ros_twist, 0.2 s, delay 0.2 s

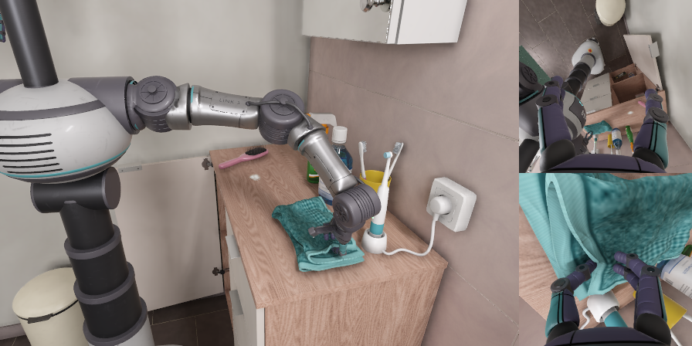R -77 -531 853, 51 0 -86, 84 18 50, 18, tips 0 -15 96, 8 15 97, -8 13 97. L 262 170 1263, 0 0 -100, 94 -34 0, 83, tips 0 50 96, 8 -49 97, -8 -49 97. Camera -618 -322 1290, 90 -8 -43, -10 -100 -1

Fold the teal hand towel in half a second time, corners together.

right_twist: {linear: {x: 0.012, y: -0.036, z: 0.000}, angular: {x: 0.00, y: 0.00, z: 0.00}}
right_gripper: {position: 0.016}
right_thumb: {thumb_x: 0.000, thumb_y: 0.000, thumb_z: 0.000}
right_index: {index_x: 0.000, index_y: 0.000, index_z: 0.000}
right_middle: {middle_x: 0.000, middle_y: 0.000, middle_z: 0.000}
left_twist: {linear: {x: 0.000, y: 0.000, z: 0.000}, angular: {x: 0.00, y: 0.00, z: 0.00}}
left_gripper: {position: 0.083}
left_thumb: {thumb_x: 0.000, thumb_y: 0.000, thumb_z: 0.000}
left_index: {index_x: 0.000, index_y: 0.000, index_z: 0.000}
left_middle: {middle_x: 0.000, middle_y: 0.000, middle_z: 0.000}
